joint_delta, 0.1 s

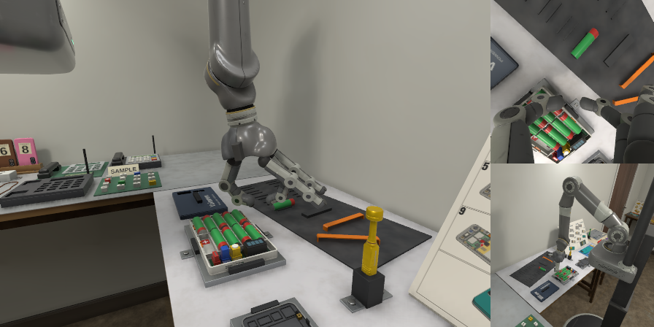R joints -11 51 -4 131 7 -14 58, 464 32 55, 19 -4 -98, 65 -75 16, 25, tips 0 -26 159, 30 122 159, 0 23 160, -30 125 157. Torso joints 973. Camera 184 -407 270, 47 85 -24, 87 -49 -3

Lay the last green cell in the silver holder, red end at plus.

R417519465416652562598499t500501499i500502498m500500500r500501500
